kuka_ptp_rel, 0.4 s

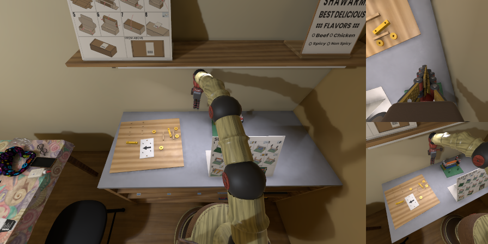R joints -20 52 13 47 0 65 -68, 799 274 171, 4 1 -100, 100 -3 4, 0. Torso joints 268. Base. Camera 55 213 931, 60 13 -79, 22 -98 0

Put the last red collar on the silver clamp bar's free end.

PTP_REL {A1 -2.38, A2 -0.37, A3 0.60, A4 0.74, A5 -0.56, A6 -0.80, A7 0.13}
